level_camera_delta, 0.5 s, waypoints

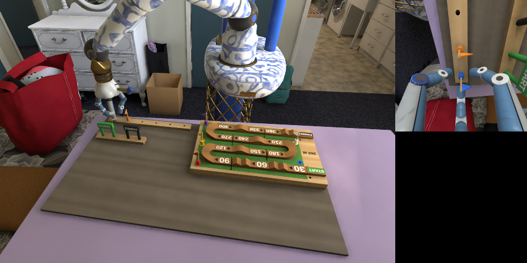R -324 547 753, 0 100 0, -66 0 -75, 38, tips 0 -27 147, 24 13 146, -23 13 146. Base. Camera 594, 0 65 76, 100 0 0

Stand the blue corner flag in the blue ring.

R500507500500500500486t500509500i493497500m507497500 B500500500
